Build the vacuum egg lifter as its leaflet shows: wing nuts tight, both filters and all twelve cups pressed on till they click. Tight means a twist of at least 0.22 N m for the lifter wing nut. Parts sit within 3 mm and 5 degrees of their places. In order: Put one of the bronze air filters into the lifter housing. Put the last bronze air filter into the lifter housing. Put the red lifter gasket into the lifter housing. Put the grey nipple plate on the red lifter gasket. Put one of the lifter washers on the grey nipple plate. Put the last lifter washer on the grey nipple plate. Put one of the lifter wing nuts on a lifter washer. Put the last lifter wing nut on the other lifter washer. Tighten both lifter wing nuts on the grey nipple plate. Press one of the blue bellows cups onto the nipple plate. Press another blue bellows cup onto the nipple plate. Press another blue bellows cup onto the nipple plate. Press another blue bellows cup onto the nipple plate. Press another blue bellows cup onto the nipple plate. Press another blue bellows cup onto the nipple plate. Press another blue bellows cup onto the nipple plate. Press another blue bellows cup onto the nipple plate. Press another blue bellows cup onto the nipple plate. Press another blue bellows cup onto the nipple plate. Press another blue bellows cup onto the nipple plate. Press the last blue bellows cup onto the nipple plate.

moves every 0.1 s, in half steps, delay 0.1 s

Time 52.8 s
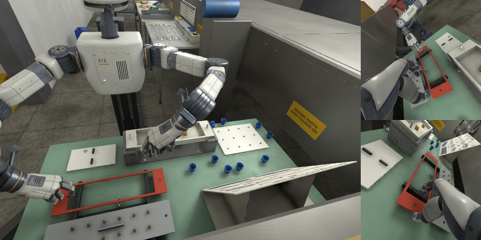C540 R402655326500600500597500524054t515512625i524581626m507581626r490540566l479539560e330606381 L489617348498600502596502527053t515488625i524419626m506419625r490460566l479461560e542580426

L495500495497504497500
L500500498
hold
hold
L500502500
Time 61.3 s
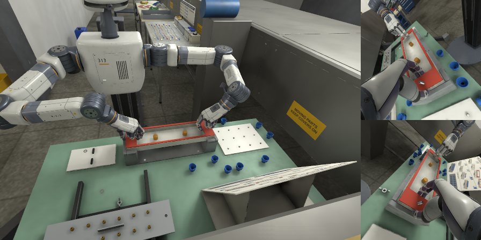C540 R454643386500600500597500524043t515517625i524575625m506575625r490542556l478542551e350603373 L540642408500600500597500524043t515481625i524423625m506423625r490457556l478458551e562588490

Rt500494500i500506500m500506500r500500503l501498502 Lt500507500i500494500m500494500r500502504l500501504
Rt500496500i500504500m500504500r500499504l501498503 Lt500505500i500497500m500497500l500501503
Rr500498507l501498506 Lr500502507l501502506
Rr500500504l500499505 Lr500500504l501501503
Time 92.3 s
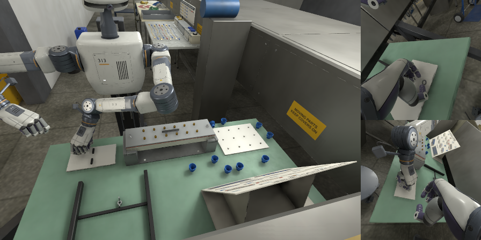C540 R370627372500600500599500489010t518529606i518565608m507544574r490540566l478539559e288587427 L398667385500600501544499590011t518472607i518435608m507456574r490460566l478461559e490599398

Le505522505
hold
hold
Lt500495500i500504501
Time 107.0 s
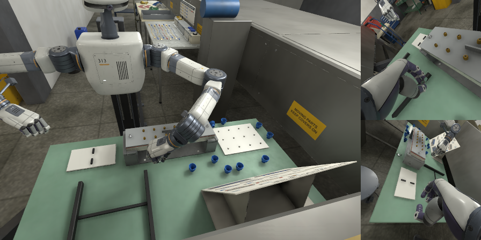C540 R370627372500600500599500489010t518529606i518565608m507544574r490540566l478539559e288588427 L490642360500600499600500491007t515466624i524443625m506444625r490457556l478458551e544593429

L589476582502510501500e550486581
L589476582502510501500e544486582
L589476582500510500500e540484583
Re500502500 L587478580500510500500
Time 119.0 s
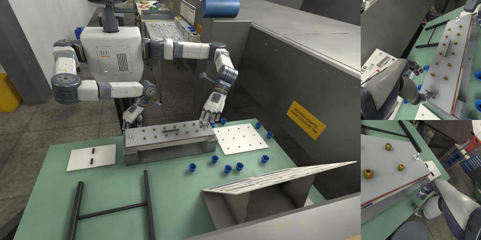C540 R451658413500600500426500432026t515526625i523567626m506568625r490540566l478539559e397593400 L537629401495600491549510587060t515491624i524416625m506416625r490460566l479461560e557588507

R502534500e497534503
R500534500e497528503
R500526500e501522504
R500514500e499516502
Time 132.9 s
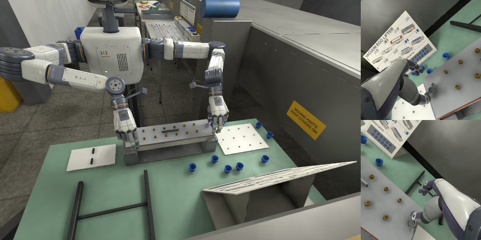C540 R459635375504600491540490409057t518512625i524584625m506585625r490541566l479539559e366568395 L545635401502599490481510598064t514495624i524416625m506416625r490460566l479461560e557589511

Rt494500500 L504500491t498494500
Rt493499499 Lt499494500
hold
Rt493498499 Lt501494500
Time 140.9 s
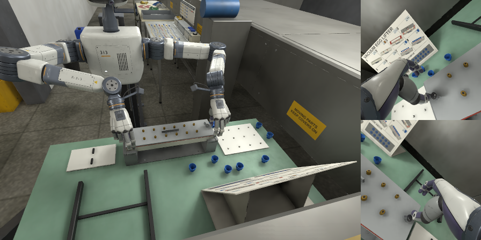C540 R456636375504600491540490409054t518515624i524584625m506585625r490541566l479539559e363568395 L546636398502600490481510598062t512492624i524416625m506416625r490460566l479461560e557589508

R487504513t492492500 L487500487t503495500e501500485
R490504517t493490500 L485498489t504495500
R494504518t495489500 L484498493
R500504518t499490500e504494501 L483500496t505496500
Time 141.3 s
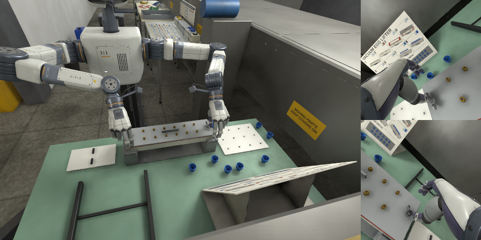C540 R453636377504600491540490409057t510513624i524584625m506585625r490541566l479539559e361568395 L544636395502600490481510598059t512490624i524416625m506416625r490460566l479461560e557589505

R504502518t502492500 L482500500
R508500517t504494500 L482500502t506498500
R509500512t505496500 L482500504t506499501
R512500509t506499500 L483500506t507500501
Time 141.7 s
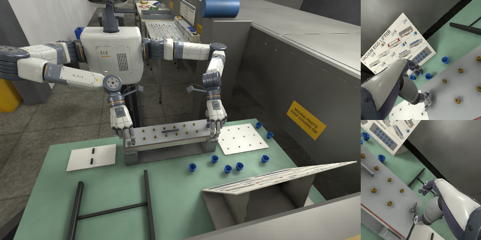C540 R455636380504600491541490409065t509504624i524584625m506585625r490541566l479539559e362567395 L542636395502599490481510598056t512487624i524416625m506416625r490460566l479461560e557589504

R514500507t506501500 L484500510t507501501
R515500505t507502500 L485502514t508503500
R515500501t506503500 L487502515t508504500
R514500499t506503501 L492502518t508507500
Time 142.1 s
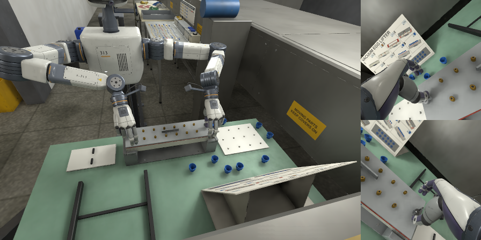C540 R457636381504600491541490409065t513505624i524584625m506585625r490541566l479539559e365568395 L540636397502599490482510598053t515484624i524416625m506416625r490460566l479461560e557589505

R515500494t505504501 L498502519t504508500
R515500492t505504501 L502502518t501508500
R514500490t504505500 L506502517t498508500
R509500488t503506500 L510502514t497507500
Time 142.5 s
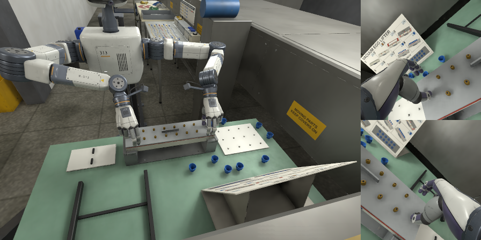C540 R460637380504600491541491409064t516506624i524584625m506585625r490541566l479539559e367568395 L539636400502599490481510598058t522489624i524416625m506416625r490460566l479461560e557589508

R507500484t502506500 L513502511t495506500
R503500485t501506500 L514500509t494504500
R502500483t500507500 L516500507t494502500
R498500484t499507500 L517500502t494500500
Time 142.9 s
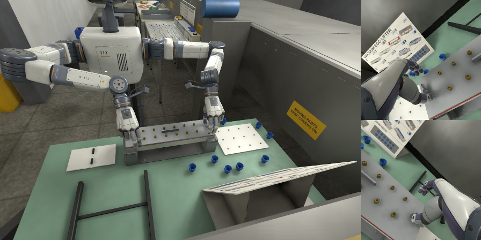C540 R461637378504600491541490409062t518507624i524584625m506585625r490541566l479539559e368569395 L541636402502599490481510598064t519494625i524416625m506416625r490460566l479461560e557588511

R494500485t498507500e494494501 L516502500t494499500
R490500486t497506500 L516502496t493498499
R488500484 L517500494
R487500487t496505500 L516500490t493497499
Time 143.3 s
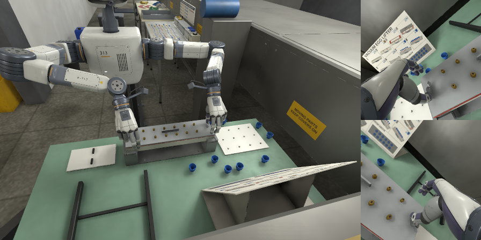C540 R460636376504600491541490409060t519509625i524584625m506585625r490541566l479539559e367568395 L544636402502599490481510598063t517494624i524416625m506416625r490460566l479461560e557589512

R483500490t495505500 L513500487
R484500492t493505499 L509500488t493494500
Rt491504499 Lt493493500
R492502494t490503499 Lt493491500
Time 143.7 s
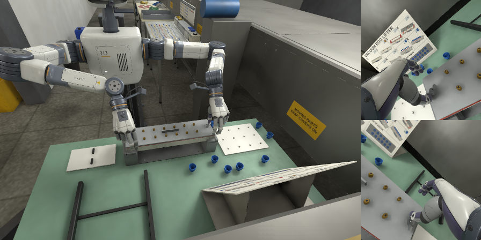C540 R458636375505600491540490409058t521512624i524584625m506585625r490541566l479539559e365568395 L546636401501600490481510598066t516497624i524416625m506416625r490460566l479461560e557589510

Rt488502499 Lt494490500
Rt487502499 Lt494489500
Rt488505499i500497500m500498500 Lt495494500i500503500m500502500
R500496498t493513500i500488500m500488500 L498496499t499498500i500512500m500512500
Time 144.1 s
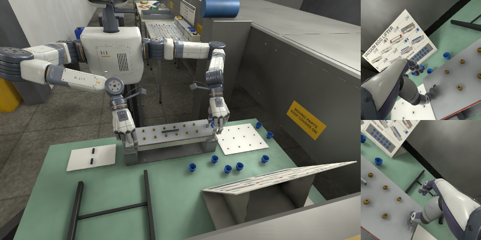C540 R458636375505600491540490409058t520511624i524584625m506585625r490541566l479539559e365569395 L546636401501600490481510598064t515495624i524416625m506416625r490460566l479461560e557589510

R507488503t494512500i500488500m500488500 L492492502t500499500i500512500
R507476504500492502500t495511500i500488500m500488500 L487480507502502500500i500512500m500512500
R500468508500482502500t498503500i500496500m500496500 L489466513504504501500t501496500i500499500m500499500
R495472512500470502500t501511497i499494499m500494498r500500498l500500499 L487470522509508502500t501482499i499505499m500504499r500500498l500500499
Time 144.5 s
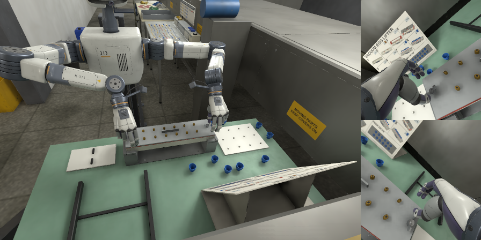C540 R459633375504600491543491410032t515523624i524570625m506571625r490541566l479539559e366567395 L544634401502600491481509598050t515494624i524429625m506429625r490460566l479461560e557588511

R491488514502462501500t500499500i500499500m500499500r499500500l500499500e464492502 L483488531513514501500t502466495i498513497m500512496r500500497l500500497
R491500514503458503500t500502500i500496500m500496500l500500501 L482504529513514501500t500495500i500504500m500504500r500500501l500501500
R491504512503458503500t500505499m500497499r500499500l500500501 L488506519511510502500t500499501i501501501m500502502r500500502l500500501
R493502514503458503500t500499500i500500501m500499500 L494504510t499503502r500500502l500500502
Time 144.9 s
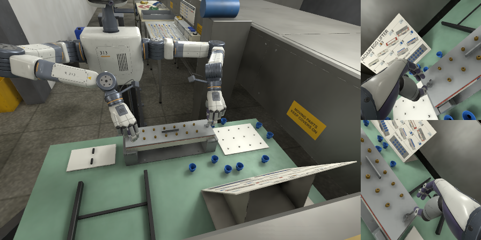C540 R458631378504600493564492424025t515526624i523567625m506567625r490540566l479539560e359565396 L541632407500600498489502599024t516475623i523436624m506435624r490460565l479461558e557588513

R493502512502458501500t500507498i500496499m500496499r500500499l500500499 L497500505t500497501
R493502512502458501500t500497501i500499500m500501501r500501500l501500500 Lt500495500
R491502512503458503500t500506499i500495499m500498499l500500499 Lt501486496i499507498m500507497r500500499l500500499
R491500512503458503500t500496502i500501501m500501501r500500501l500500501e480502503 Lt500498500i500501500m500500499r499500500l501500500
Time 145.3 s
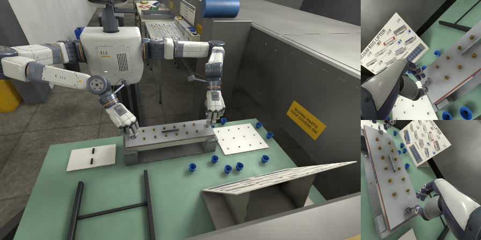C540 R456631381504600496583495445020t515530623i524564625m506565625r490540566l479539559e353567396 L541632408500600500490500600023t515473624i524435625m506435626r490460566l479461560e557588513

R493502514503458503500t500504500i500498500m500497500r500500499l500500499e484504502 Li500499500r499500500
R493502514503458503500t500497501i500503500m500501501r500500501l500500501 Lm500496501r500500501
R493502514503458503500i500502500 Lm500499501
R491502512502460501500r500500501
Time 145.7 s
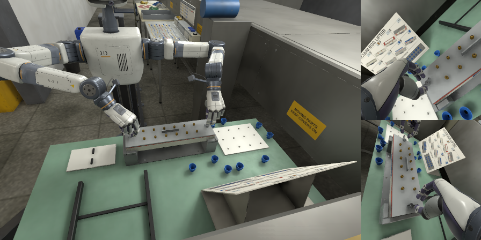C540 R455632384502600498596498471019t515530624i524564625m506564625r490540566l479539559e350568396 L541632408500600500490500599021t515471624i524435625m506435625r490460566l479461560e557588513

R493502512502462501500
R494502510502470501500 Lr500500499
R496502507500478502500
R497502505500488502500
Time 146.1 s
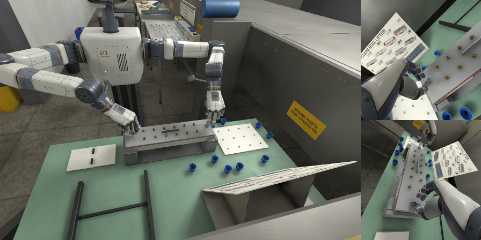C540 R453632386501600500600499492022t515529624i524565625m506566625r490540567l478539560e348574395 L541632408500600500490500599022t515472624i524435625m506435625r490460567l479461560e557588513

hold
hold
hold
R501512498 L500502498500496500500
R501524496 L500506498500492500500
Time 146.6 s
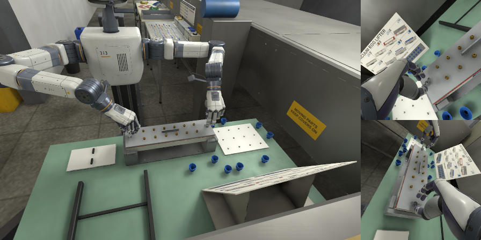C540 R453632386500600500600500497022t515529624i524565625m506566625r490540567l478539560e348575395 L541632408500600500490500599022t515472624i524435625m506435625r490460566l479461560e557588513

R499532496500502500500e506504499 L499516496500490500500
R500530498e504502499 L499524496500488500500
R500518500e504502499 L500530498
Re498508499 L500528500
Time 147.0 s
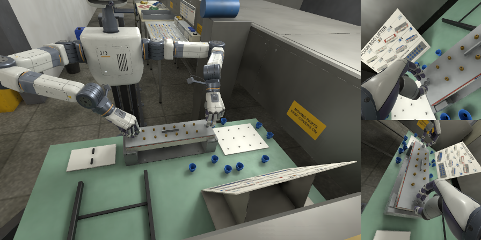C540 R453637386500600500600500497022t515529624i524565625m506566625r490540567l478539560e348576395 L541634407500600500484500599022t515472624i524435625m506435625r490460566l479461560e557588512

L500518500
L500508500
hold
R500500500t500505500i500495500m500495500 Lt500494500i500503501m500505500
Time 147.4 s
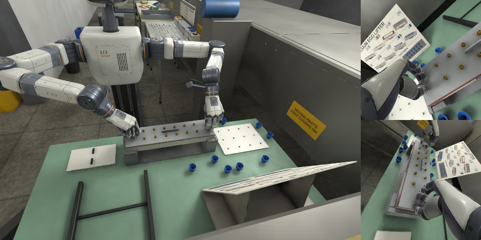C540 R453638386500600500600500496022t515529624i524565625m506566625r490540567l478539560e348577395 L541638407500600500482500598022t515472624i524435625m506435625r490460566l479461560e557588512

hold
Rt500505500i500495500m500495500 Li500505500m500505500
Rt500504500i500495500m500495500 Lt500495500i500507500m500505500
Rt500504500i500495500m500495500 Lt500495500i500506500m500505500
